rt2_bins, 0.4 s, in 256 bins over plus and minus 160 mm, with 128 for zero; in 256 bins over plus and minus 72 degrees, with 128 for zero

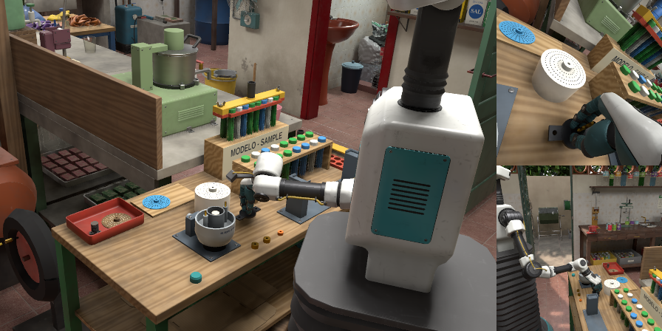R 392 -533 51, 0 -2 -100, 56 -83 2, 4, tips 15 38 124, 24 56 126, 5 58 125, -10 40 61, -21 40 55. Base. Camera 47 845 881, 22 -87 -43, -96 -28 6

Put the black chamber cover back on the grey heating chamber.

0 157 163 193 129 128 127 255 128 128 128 128 128 128 128 128 128 128 128 126 127 129 126 128 128 128
